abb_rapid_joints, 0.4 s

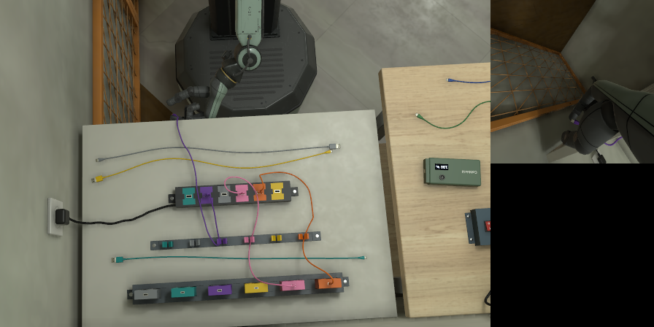R joints 3 -11 62 -98 -44 5, 394 -227 786, 11 -99 -3, 80 11 -59, 13, tips 19 34 149, 20 79 150, 8 52 83, -13 49 74. Torso joints 816. Base. Camera 860 -53 2269, -20 1 -98, 5 100 0
MoveAbsJ [3.3,-10.7,61.6,-97.9,-44.4,4.9], vmax, fine, tool0;
g_MoveTo 12.8;
Set_thumb [19.3,34.0,148.5];
Set_index [20.4,79.5,149.8];
Set_middle [7.9,52.3,82.8];
Set_ring [-13.4,48.8,74.4];
Set_torso [816.4];
Set_base [0.0,0.0,0.0];

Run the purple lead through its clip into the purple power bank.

MoveAbsJ [-0.6,-10.5,61.2,-95.3,-47.5,4.7], vmax, fine, tool0;
g_MoveTo 15.6;
Set_thumb [19.6,31.8,148.5];
Set_index [20.0,80.1,149.7];
Set_middle [8.0,52.3,87.7];
Set_ring [-13.4,48.1,78.7];
Set_base [0.1,0.0,0.0];
